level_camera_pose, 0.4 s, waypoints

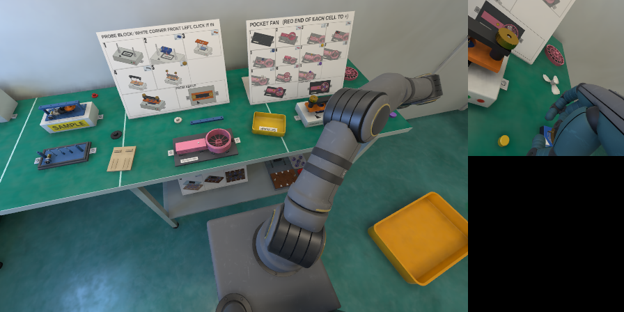R 503 523 520, 0 100 0, 28 0 96, 13, tips 14 22 90, 15 58 91, 5 37 62. Base. Camera 601, 0 84 54, 100 0 0
R626631380500600500528500596013t500500500i500500500m500500500 B500500500

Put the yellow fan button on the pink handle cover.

R623650379500600500528500596013m501500500
